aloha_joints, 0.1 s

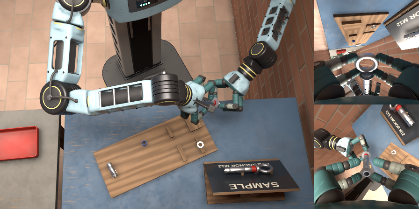R joints 62 36 -54 111 -97 80 -56, 453 -14 249, 10 56 -82, 55 -72 -42, 21, tips 19 -19 109, 19 19 109, -19 18 109, -19 -18 109. L joints 30 54 -54 113 96 -33 -153, 451 39 136, 27 -86 -44, 96 18 24, 33, tips 19 25 110, 19 -24 110, -19 -21 110, -19 21 109. Torso joints 700. Base. Camera 708 -297 1228, -30 15 -94, 44 90 0
[0.526, 0.935, -0.936, 1.976, 1.680, -0.570, -2.666, 0.29, 0.019, 0.025, 0.110, 0.019, -0.024, 0.110, -0.019, -0.021, 0.110, -0.019, 0.021, 0.109, 1.086, 0.634, -0.949, 1.945, -1.692, 1.405, -0.978, 0.19, 0.019, -0.019, 0.109, 0.019, 0.019, 0.109, -0.019, 0.018, 0.109, -0.019, -0.018, 0.109, 0.700, 0.000, 0.000, 0.000]

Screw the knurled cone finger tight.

[0.525, 0.936, -0.935, 1.978, 1.682, -0.570, -2.666, 0.16, 0.019, 0.013, 0.105, 0.021, -0.005, 0.098, -0.017, -0.008, 0.103, -0.017, 0.006, 0.097, 1.108, 0.637, -0.974, 1.973, -1.683, 1.390, -1.585, 0.19, 0.019, -0.019, 0.109, 0.019, 0.019, 0.109, -0.019, 0.017, 0.109, -0.019, -0.018, 0.108, 0.700, 0.000, 0.000, 0.000]
